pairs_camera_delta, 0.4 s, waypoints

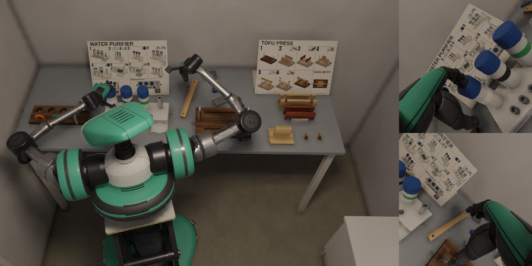R -68 -246 1705, -1 59 81, -25 -78 57, 96, tips 15 -12 123, 21 106 124, 4 106 125, -13 107 122, -28 104 102. L -465 -179 1813, -17 25 95, -29 91 -29, 70, tips 15 -5 124, 25 -93 125, 6 -89 126, -10 -40 66, -21 -39 59. Base. Camera 1533, 1 -59 -80

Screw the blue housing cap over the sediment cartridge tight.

R: position x=-1 y=-1 z=+0 rotation rx=+0.0 ry=+0.3 rz=+0.4 thumb thumb_x=+0 thumb_y=+0 thumb_z=+0 index index_x=+0 index_y=+0 index_z=+0 middle middle_x=+0 middle_y=+0 middle_z=+0 ring ring_x=+0 ring_y=+0 ring_z=+0 | L: position x=-12 y=-36 z=+10 rotation rx=-1.8 ry=-0.1 rz=+0.4 grip=-6 thumb thumb_x=+0 thumb_y=+0 thumb_z=+0 index index_x=+0 index_y=+11 index_z=+0 middle middle_x=+0 middle_y=+0 middle_z=+0 ring ring_x=+0 ring_y=+0 ring_z=+0 little little_x=+0 little_y=+0 little_z=+0 | base forward=+0 left=+0 turn_left=+0.0
